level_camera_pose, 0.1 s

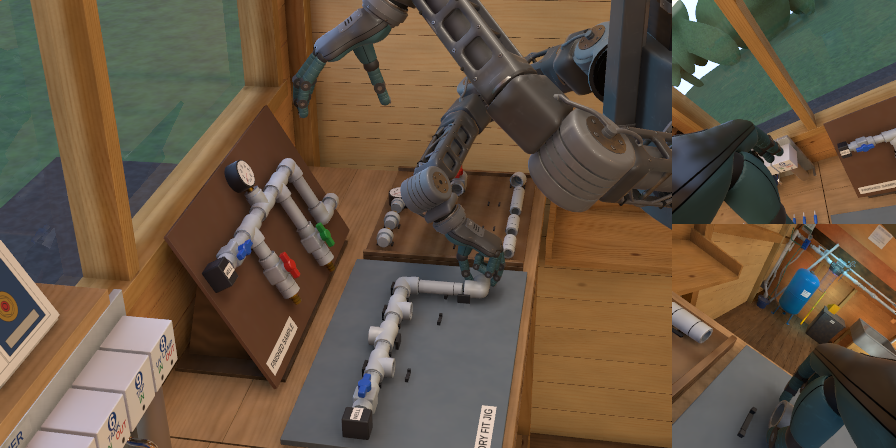R 229 1069 1733, 0 100 0, 97 0 -22, 17, tips 15 25 124, 16 69 125, 7 45 63, -10 43 56. L -16 554 1399, 0 100 0, 100 0 10, 96, tips 15 12 123, 21 -106 124, 4 -106 125, -13 -107 122. Base. Camera 1107, -2 47 88, 100 5 0
R557767683500600500597500478017t500500500i500500500m500500500r500500500 L496638600500600500600500510096t500500500i500500500m500500500r500500500 B500500500

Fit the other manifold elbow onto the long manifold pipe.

R557768683500600500597500477002t501516496i502485496
